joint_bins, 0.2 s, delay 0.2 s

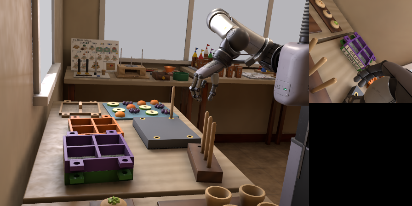R joints 119 12 75 102 -101 -73 89, 469 114 201, -1 -1 -100, 100 9 -1, 25, tips 13 20 105, 20 58 105, 5 59 105, -9 34 55. Torso joints 792. Base. Camera 850 1002 420, -24 -94 -25, -97 23 7

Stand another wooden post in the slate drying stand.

128 126 128 127 128 128 128 80 128 128 128 128 128 128 128 128 128 128 128 128 128 128 128 128
